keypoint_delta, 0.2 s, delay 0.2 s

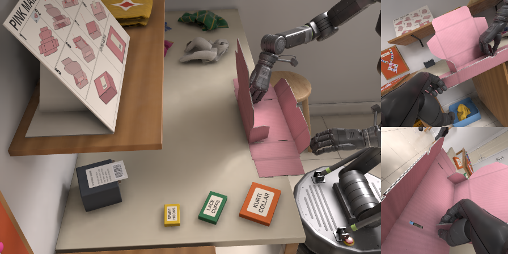R 219 932 1209, -35 93 4, -15 -2 -99, 0, tips 14 36 124, 21 49 123, 5 50 124, -12 50 122, -27 50 109. L 414 928 943, -47 84 27, 88 47 6, 51, tips 15 -14 124, 21 -80 126, 4 -80 125, -13 -79 121, -27 -81 109. Base. Camera 1750, -2 66 75, 100 2 0

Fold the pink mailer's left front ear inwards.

R500515501505501508504501499t503515495i500499500m500498499r500499499l500500500 L435466511542509488524527486t500499500i500500500m500500500r500500500l500500500 B500500500
